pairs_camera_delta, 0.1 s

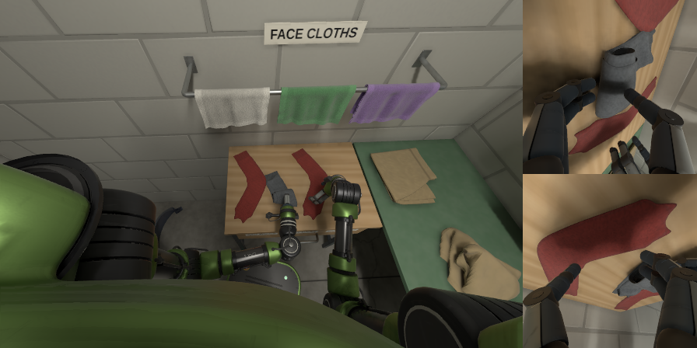R 259 79 839, -27 29 92, -61 69 -39, 84, tips 0 -51 146, 12 50 147, -12 50 147. L 107 135 840, 4 -24 97, 5 -97 -24, 40, tips 0 29 146, 12 -28 146, -12 -28 146. Base. Head 14 60. Camera 1637, 0 -50 -87

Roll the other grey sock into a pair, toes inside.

R: position x=+0 y=+0 z=+0 grip=+1 thumb thumb_x=+0 thumb_y=+0 thumb_z=+0 index index_x=+0 index_y=+0 index_z=+0 middle middle_x=+0 middle_y=+0 middle_z=+0 | L: position x=+1 y=-3 z=+9 rotation rx=-0.1 ry=+0.4 rz=+0.1 grip=-1 index index_x=+0 index_y=+0 index_z=+0 middle middle_x=+0 middle_y=+0 middle_z=+0 | base forward=+0 left=+0 turn_left=+0.0
